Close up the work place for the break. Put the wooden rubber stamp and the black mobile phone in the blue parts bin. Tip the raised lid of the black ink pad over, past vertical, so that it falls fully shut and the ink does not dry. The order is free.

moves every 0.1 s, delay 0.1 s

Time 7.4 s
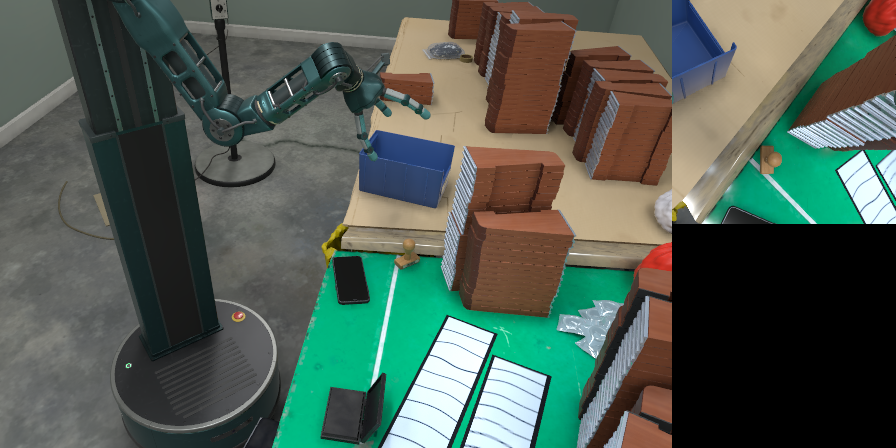C538 R531653536566575504513495401148t500416653i573542653m427542653e440643522

hold
R496506494502504502500t500506500i495497500m505497500
R490515485504511506500t500512500i490494500m510494500
R486522479507518510500t500511500i490494500m510494500
R485524477510524512500t500509500i491495500m509495500
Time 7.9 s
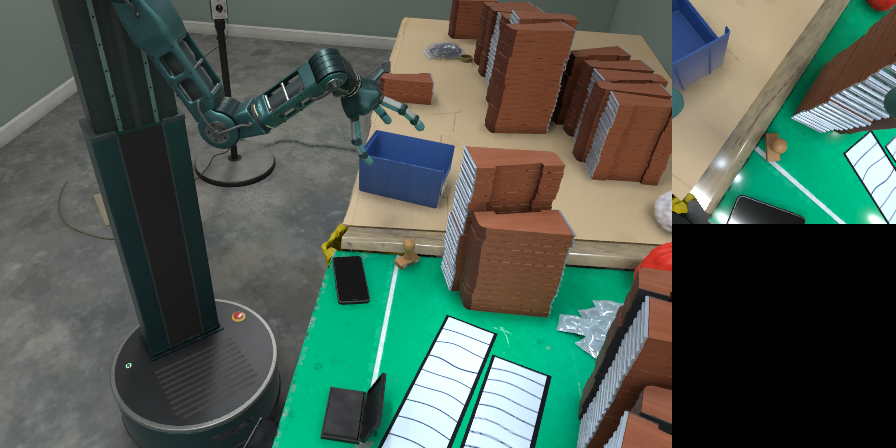C538 R528658530559581499497501400130t500427653i564537653m436537653e436645521

R485524476511527513500t500506500i497498500m503498500
R485524477511528513500t500501500i500500499m500500499
R486523478511528512500t500504501i487492501m513492501
R486523479511529512500t500497500i498499500m502499500
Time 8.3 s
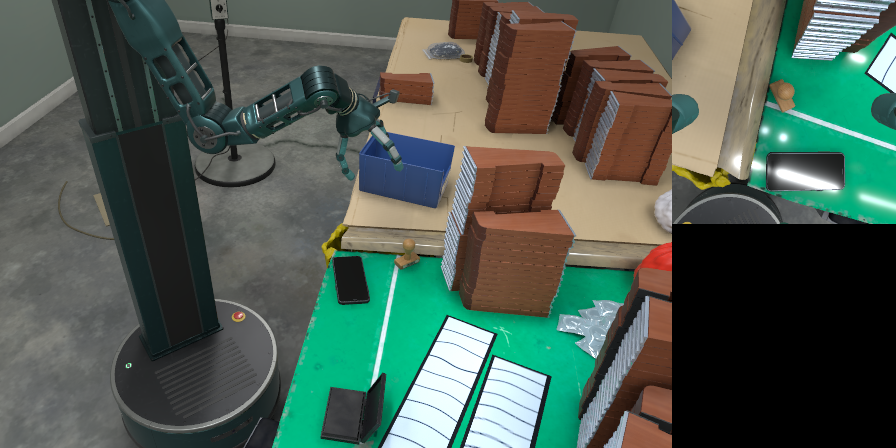C538 R521669520541591493456513411119t500431653i558534653m442534653e431647520

R487522479510529511500t500502500i495497500m505497500
R486522478509529511500t500500499i505503499m495503499
R486523478509530511500
R486524478508530511500
